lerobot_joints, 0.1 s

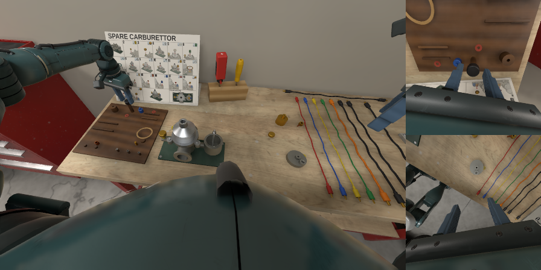R joints 123 71 -102 116 -71 103 0, 366 -318 1099, -1 0 -100, 72 -69 0, 58. L joints 89 45 -107 53 101 -75 -9, 575 423 881, 1 -1 -100, 25 97 -1, 41. Torso joints 398. Base. Head 8 53. Camera 103 11 1317, 60 9 -80, 15 -99 0
{"right_j1.pos": 122.9, "right_j2.pos": 70.9, "right_j3.pos": -101.6, "right_j4.pos": 116.3, "right_j5.pos": -71.4, "right_j6.pos": 103.2, "right_j7.pos": 0.1, "right_grip.pos": 53, "left_j1.pos": 88.8, "left_j2.pos": 45.4, "left_j3.pos": -107.1, "left_j4.pos": 52.7, "left_j5.pos": 100.9, "left_j6.pos": -74.7, "left_j7.pos": -8.7, "left_grip.pos": 37, "t1.pos": 397.6, "forward.pos": 0.0, "left.pos": 0.0, "turn_left.pos": 0.0, "pan.pos": 8.5, "tilt.pos": 52.9}

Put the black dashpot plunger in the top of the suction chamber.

{"right_j1.pos": 122.9, "right_j2.pos": 70.9, "right_j3.pos": -101.6, "right_j4.pos": 116.3, "right_j5.pos": -71.4, "right_j6.pos": 103.2, "right_j7.pos": 0.1, "right_grip.pos": 53, "left_j1.pos": 88.1, "left_j2.pos": 45.2, "left_j3.pos": -107.0, "left_j4.pos": 52.3, "left_j5.pos": 100.8, "left_j6.pos": -74.1, "left_j7.pos": -8.9, "left_grip.pos": 37, "t1.pos": 397.7, "forward.pos": 0.0, "left.pos": -0.1, "turn_left.pos": 0.0, "pan.pos": 8.4, "tilt.pos": 52.9}
